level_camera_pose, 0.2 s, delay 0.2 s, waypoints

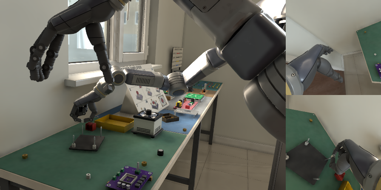R -228 323 922, -9 100 1, -99 -9 -13, 1, tips 18 35 106, 19 56 108, 6 45 62, -10 42 56, -22 42 51. L -116 59 421, 0 100 0, 100 0 -2, 96, tips 15 12 123, 21 -106 124, 4 -106 125, -13 -107 122, -28 -104 102. Base. Camera 386, 1 21 98, 100 -5 0
R443581480491600501401491487001t500500500i500500500m500500500r500500500l500500500 L471515355500600500600500498096t500500500i500500500m500500500r500500500l500500500 B500500500

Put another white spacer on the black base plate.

R443590481491600499401491487000t500506498i501495497l501499501 B499499500
